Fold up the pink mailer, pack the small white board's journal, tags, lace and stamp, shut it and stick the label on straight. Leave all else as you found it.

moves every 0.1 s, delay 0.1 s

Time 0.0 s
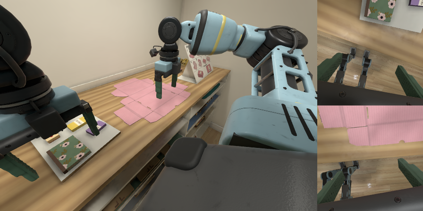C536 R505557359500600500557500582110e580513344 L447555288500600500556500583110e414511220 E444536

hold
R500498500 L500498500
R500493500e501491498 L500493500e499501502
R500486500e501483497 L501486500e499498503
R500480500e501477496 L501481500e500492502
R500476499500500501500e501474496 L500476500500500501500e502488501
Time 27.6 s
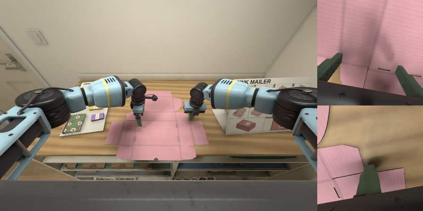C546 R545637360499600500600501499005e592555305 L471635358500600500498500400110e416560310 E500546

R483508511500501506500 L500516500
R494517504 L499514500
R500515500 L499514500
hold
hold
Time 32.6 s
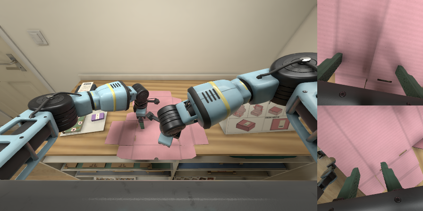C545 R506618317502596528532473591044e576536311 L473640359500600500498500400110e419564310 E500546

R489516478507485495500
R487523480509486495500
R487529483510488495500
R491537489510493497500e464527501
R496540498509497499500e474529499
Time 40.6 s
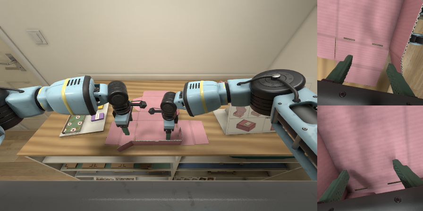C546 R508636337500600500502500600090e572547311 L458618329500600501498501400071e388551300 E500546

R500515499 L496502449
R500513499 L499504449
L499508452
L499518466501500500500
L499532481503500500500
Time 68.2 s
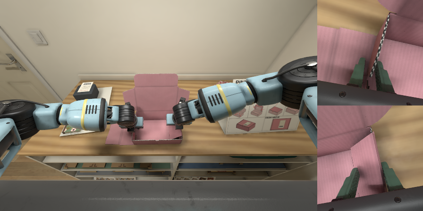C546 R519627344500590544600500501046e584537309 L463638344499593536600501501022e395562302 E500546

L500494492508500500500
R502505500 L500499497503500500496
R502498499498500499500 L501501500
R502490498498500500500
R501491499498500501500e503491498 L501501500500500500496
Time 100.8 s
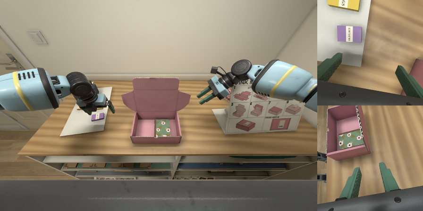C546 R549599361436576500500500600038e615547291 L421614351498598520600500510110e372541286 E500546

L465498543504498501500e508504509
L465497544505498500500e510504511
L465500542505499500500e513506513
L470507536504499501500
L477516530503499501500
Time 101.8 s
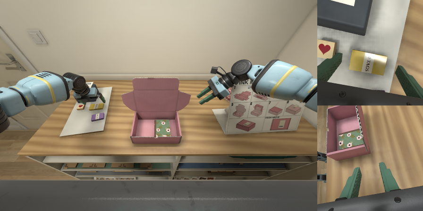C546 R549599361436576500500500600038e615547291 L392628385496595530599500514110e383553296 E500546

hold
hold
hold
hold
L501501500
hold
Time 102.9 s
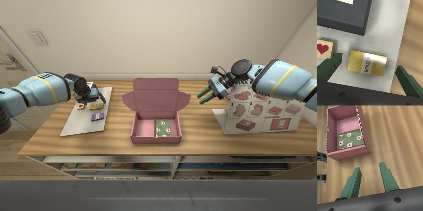C546 R549599361436576500500500600038e615547291 L392630385495595530599500515110e384554297 E500546

L498516499
L499510499500499500500
L499503500
hold
L500500500500500500494
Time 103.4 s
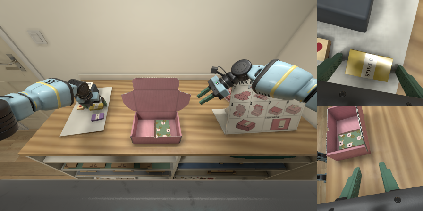C546 R549599361436576500500500600038e615547291 L392636385495595530599500516110e385557297 E500546

hold
L500500500500500500494
hold
L500500500500500500494
hold
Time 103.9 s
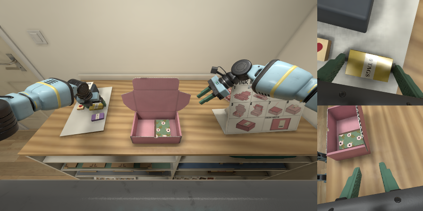C546 R549599361436576500500500600038e615547291 L392636385495595530599500516099e385557297 E500546

L500500500500500500494
hold
L500500500500500500494
hold
L500497500500500500494
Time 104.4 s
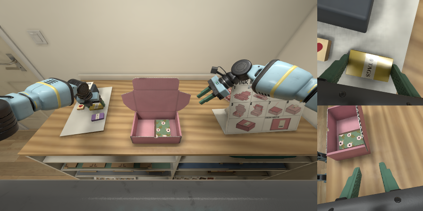C546 R549599361436576500500500600038e615547291 L392636385495595530599500516084e385557297 E500546

L500480500e494485498
L500464500500500500494
L500472500
L500491499
L499500500500500500500
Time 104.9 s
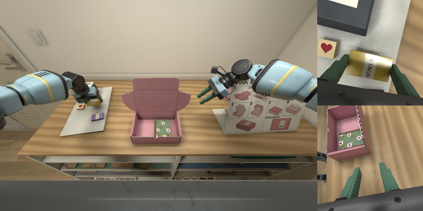C546 R549598361436576500500500600038e615547291 L392626385495595530599500516083e382551296 E500546

hold
hold
hold
L501478500
L503458498
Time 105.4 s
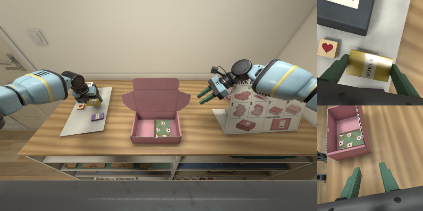C546 R549599361436576500500500600038e615547291 L392625385495595530599500516083e382551296 E500546

L512461490500501500500
L523481479e488484489
L533494472500502500500e488488489
L539500468500502500500e489492490
L540505466499502500500e492497493
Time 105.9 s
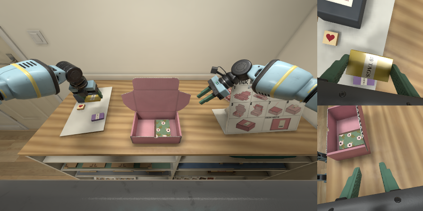C546 R549599361436576500500500600038e615547291 L401611377495595531599500514083e376542291 E500546

L541505466499502500500e496498496
L541503467500502499500e498497497
L542504466500503499500e501498500
L542506465e504500504
L542504467500502500500e508500508
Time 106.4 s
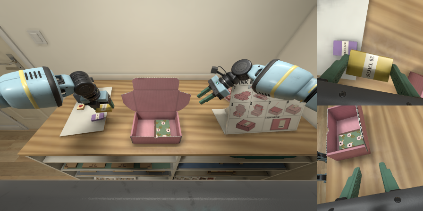C546 R549599361436576500500500600038e615547291 L424614358497595531599500510083e374540289 E500546

L543503472500503500500e513500513
L546502479e520500518
L550502487499502500500e529501524
L553500493500503500500e535501526
L553500495e539502525
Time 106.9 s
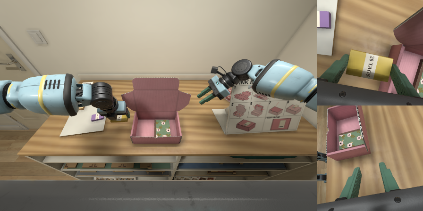C546 R549598361436576500500500600038e615547291 L449615345498595531600500506083e383540297 E500546

L554499495500502500500e542501523
L554499495500503499500e544501521
L554500495500503499500
L553499496500502500500
L552500496500502500500
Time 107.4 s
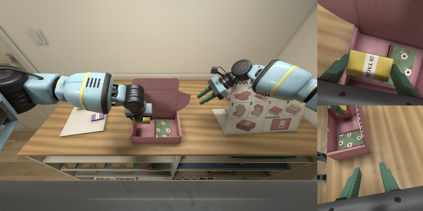C546 R549599361436576499500500600038e615547291 L478615342500595531600500502083e406541309 E500546

L547507495500502500500e543506508
L539515496500502499500e537509505
L522530498
L507544499
L500540501
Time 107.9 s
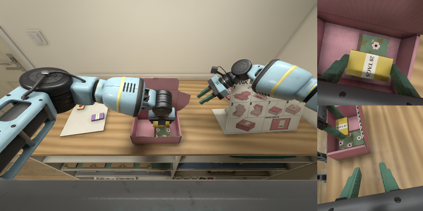C546 R549599361435576500500500600038e614547291 L500622340500595530600500499083e427547313 E500546

L500528500501500500516
L500514500
L500504500
hold
L499497500
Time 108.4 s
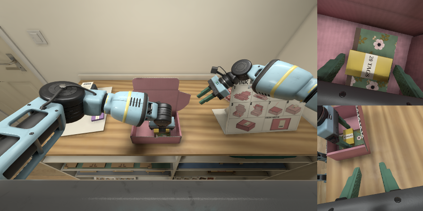C546 R549599361436576500500500600038e615547291 L500635340500595531600500499099e429555312 E500546

L499477500e497483502
L498457500500500500497e493471502
L492455500499499500500e487472500
L482465501498499500500e479479498
L465481503496498500500e467488496
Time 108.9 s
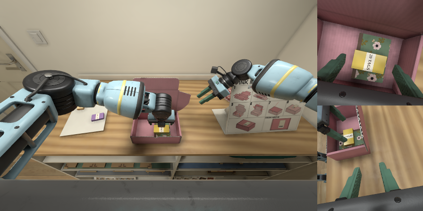C546 R549599361435576500500500600038e615547291 L498621340501595531600500499096e425546313 E500546

L452494504495496500500e457494492
L446500504495495499500e453497488
L446499504496496499500
L446500503495496500500
L446500503495496500500
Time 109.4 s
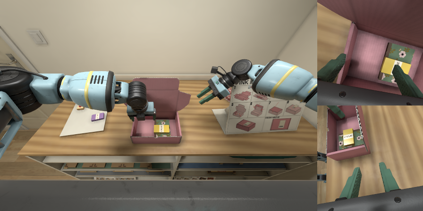C546 R549599361436576500500500600038e615547291 L474616342500597524600498506096e403542308 E500546

L447500503495496500500e462497480
L446501504495496500500e465497478
L447501506495495500500e469499478
L448501509495495499500e474500480
L450505514495496500500
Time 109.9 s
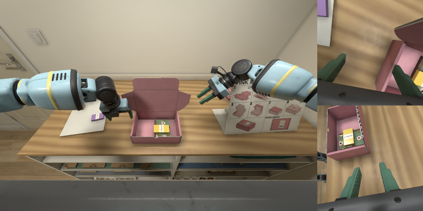C546 R549598361436576500500500600038e615547291 L445616344499599515599499514096e383542296 E500546

L452506520495496500500
L453506523495496500500
L453508523495496500500
L453508523496496500500
L455510523496496499500e504505503
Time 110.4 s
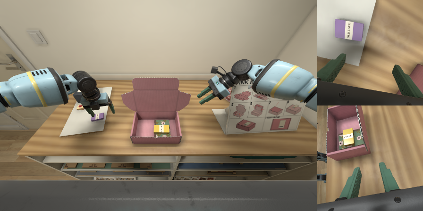C546 R549599361436576500500500600038e615547291 L418619354500600505598499522096e376545291 E500546

L467521517497497499500
L480530510498498500500
L491523504499499501500
hold
L500500500
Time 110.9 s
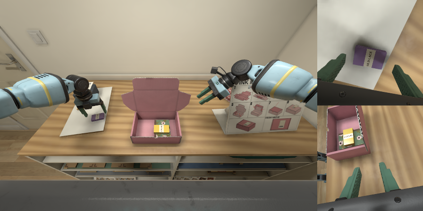C546 R549599361436576499500500600038e615547291 L402629362501600499596500526096e379550293 E500546

hold
hold
hold
L500507500
L500514499500499500500
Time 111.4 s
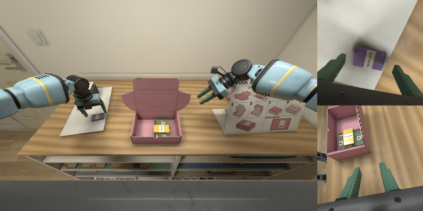C546 R549599361436576500500500600038e615547291 L402630362500600500596500526096e379550293 E500546

L500518499
L500515500
L500510500
hold
hold
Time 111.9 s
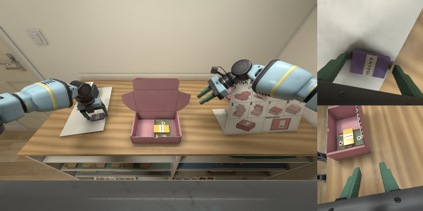C546 R549599361436576500500500600038e615547291 L402637362500600500596500527096e381554294 E500546

L500500499500499500494
hold
L499500500500500500494
L499500500500500500494
L500500500500500500494
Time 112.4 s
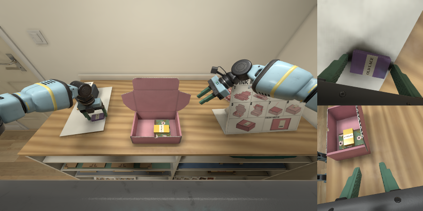C546 R549599361436576500500500600038e615547291 L402637362500600500596500528088e380554294 E500546

L500500500500500500494
L500500500500500500494
L500500500500500500494
L500500500500500500494
L500500500500500500494
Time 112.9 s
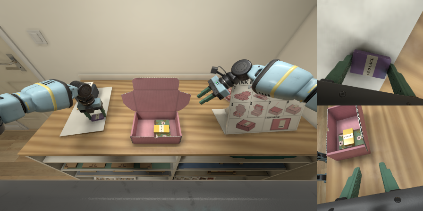C546 R549599361436576500500500600038e615547291 L402637362500600500596500528072e380554294 E500546

hold
L500500500500500500494
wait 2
L500496500500500500504
L500479500
L500464500e493480497
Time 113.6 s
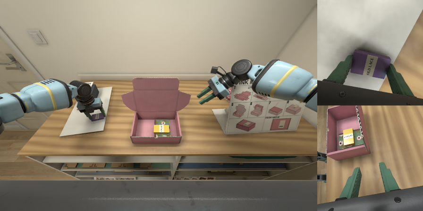C546 R549599361436576500500500600038e615547291 L402636362500600500596500528068e380554294 E500546

L501473500
L500492499
hold
hold
hold
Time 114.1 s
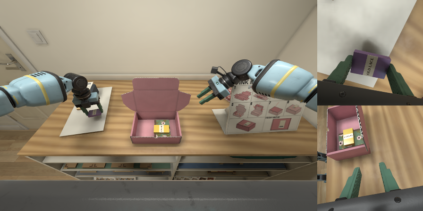C546 R549599361436576500500500600038e615547291 L402627362500600500596500528068e378549292 E500546

hold
L513495489500493500500
L526490479500485500500
L530488475500482500500
L530488474500482500500
L530489474500482500500
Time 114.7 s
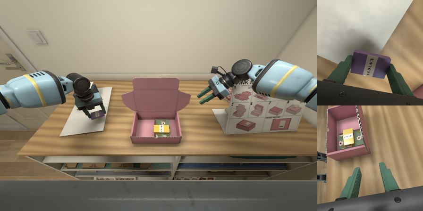C546 R549598361436576500500500600038e615547291 L411623355500600500589500545068e375546290 E500546

L529489475500482500500e498491497
L529489474499482499500e500491499
L530489475500482499500
L531492477499482500500
L533492482500482500500
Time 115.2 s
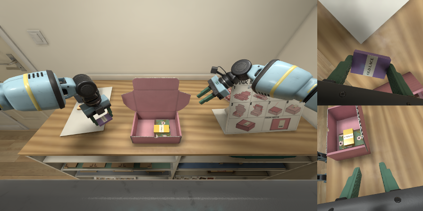C546 R549599361436576500499500600038e615548292 L427617341500600500569500572068e374542289 E500546

L536494491500482500500
L538498497500482500500e522497520
L540500502500482499500e526498522
L540501504500482499500e529500521
L541500505500482500500
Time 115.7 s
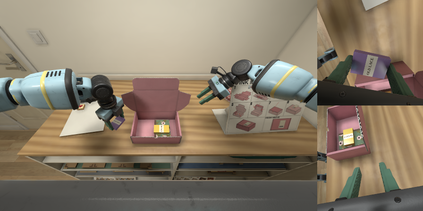C546 R549599361436577499500500600038e615547291 L447615336500600500541500591068e383541297 E500546

L541501505500482500500
L540503505500482499500
L538504505501483499500
L529515504501487500500
L518529502500492500500e520514508
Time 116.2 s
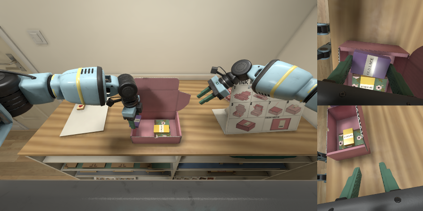C546 R549599361436576500500500600038e615547291 L469616339500600500509500600068e401543307 E500546

L508542501e513520504
L502546501e509524502
L500539500
L500527499501499500516
L500512500
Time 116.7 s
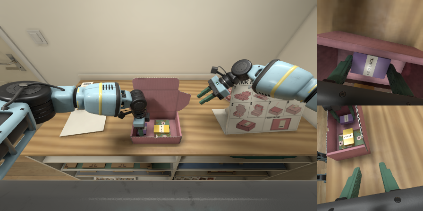C546 R549599361436576500500500600038e615547291 L474636339500600499502501600068e409554309 E500546

L500504500500500500500
L500500500
L500496500
L500478500
L499458500500500500494
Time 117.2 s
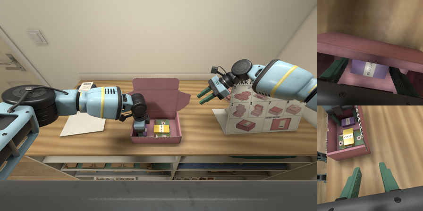C546 R549599361436576500500500600038e615547291 L474639339500600500501500600084e409555309 E500546

L497451500e490471498
L492455499500501500494e488472497
L476469498501508502500e479479492
L460486496502514504494e469488487
L451493496504517505500e463490481
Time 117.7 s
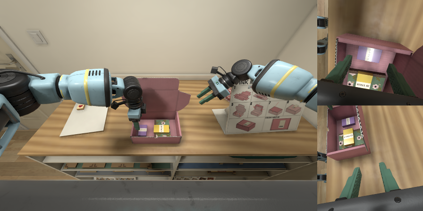C546 R549599361435576499500500600038e615547291 L468617339499600501506499600072e401543307 E500546

L447497494504517505500e461493478
L447496495504517505500e460493475
L448499496503517505500e463496473
L450497505503517505500e468497473
L451497513503517505500e474497476
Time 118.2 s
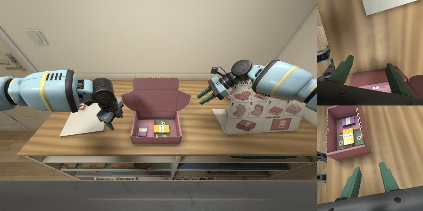C546 R549599361436576500500500600038e615547291 L441615336492599510538493592066e381539294 E500546

L454500521503517505500e480499481
L456499528504517505500e485500485
L457497532504517504500e489500488
L457498532504517505500e491501490
L457499531504517505500e493502492
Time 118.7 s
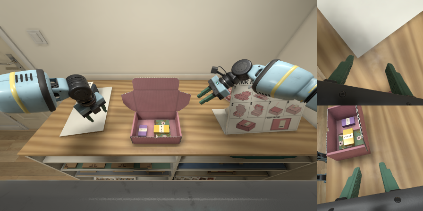C546 R549599361436576500500500600038e615547291 L416614348489597520566492575066e370538284 E500546

L458499531504517505500e495502493
L457498532504517504500e496503495
L458498532504518504500e498503498
L458501531504518505500
L458498532504517505500
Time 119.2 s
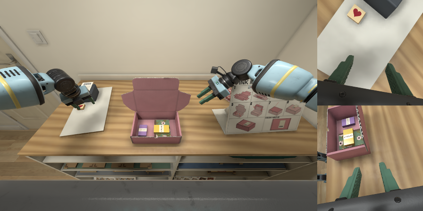C546 R549599361436576500500500600038e615548291 L394613364490595530585493552066e368540282 E500546

L458498531504517505500
L460500530504517504500
L466508526504514504500
L475519520503511503500
L488534511502507502500
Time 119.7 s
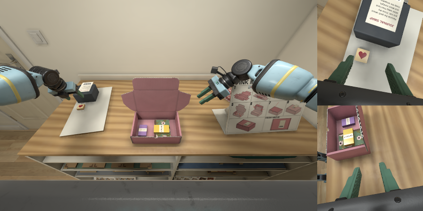C546 R549599361436577500500500600038e615547291 L370614382493591540598499520066e371545285 E500546

L497543504e512521510
L501531501e508512506
hold
L501502499
hold
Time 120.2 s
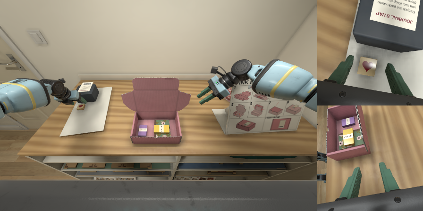C546 R549599361436576499500500600038e615547291 L367629385494591542599500514066e375553289 E500546

hold
hold
L500508500500499500500
L499515499
L499517498
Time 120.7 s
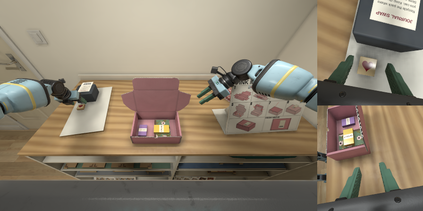C546 R549599361436576500500500600038e615547291 L367629385494590542599500515066e376554290 E500546

L499515498500499500500
L499510499
hold
hold
L500499500500500500494
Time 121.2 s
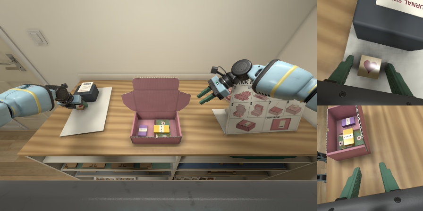C546 R549599361436576500500500600038e615547291 L366636384493591542599500516066e377557290 E500546

hold
L500500500500500500494
hold
L500500500500500500494
hold
